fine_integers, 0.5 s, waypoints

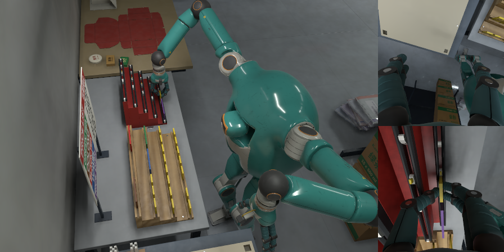R 264 -529 847, -1 -1 -100, -97 23 0, 1, tips 0 -9 145, 12 9 146, -12 9 146. L 332 407 1155, 0 0 -100, 0 -100 0, 126, tips 0 75 145, 12 -74 147, -12 -74 147. Base. Camera 717 689 2083, -30 -58 -76, -90 42 4
26434,-52891,84710,19359,-24552,85,83,0,-896,14476,1152,914,14568,-1151,879,14631,33177,40710,115465,31413,8,75,12610,0,7514,14545,1152,-7406,14654,-1151,-7406,14654,0,0,0

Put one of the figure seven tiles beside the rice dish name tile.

26447,-52909,84690,19356,-24554,102,1480,0,-1701,14528,1152,1692,14605,-1151,1754,14660,33161,40718,115459,31412,9,71,12610,0,7514,14544,1151,-7406,14654,-1152,-7406,14654,-21,0,1
